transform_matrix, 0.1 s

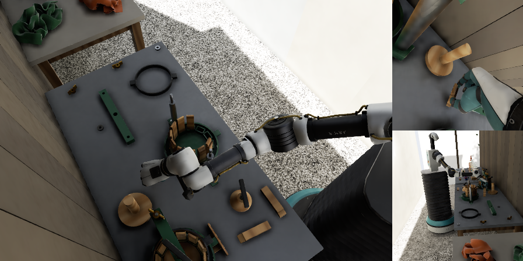R 420 -726 83, -19 -29 -94, 84 -55 0, 14, tips 15 26 124, 15 67 125, 7 44 72, -10 40 64, -21 40 58. Base. Camera 621 -375 1104, -38 -30 -87, -60 80 -1
matrix: 0.514 0.837 -0.189 0.420 0.786 -0.547 -0.287 -0.726 -0.343 -0.001 -0.939 0.083; gripper: 0.014; thumb: 0.015 0.026 0.124; index: 0.015 0.067 0.125; middle: 0.007 0.044 0.072; ring: -0.010 0.040 0.064; little: -0.021 0.040 0.058
base: 0.000 0.000 0.000

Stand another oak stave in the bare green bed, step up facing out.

matrix: 0.514 0.837 -0.189 0.421 0.786 -0.548 -0.286 -0.726 -0.342 -0.001 -0.940 0.086; gripper: 0.012; thumb: 0.015 0.028 0.124; index: 0.015 0.066 0.125; little: -0.021 0.039 0.058
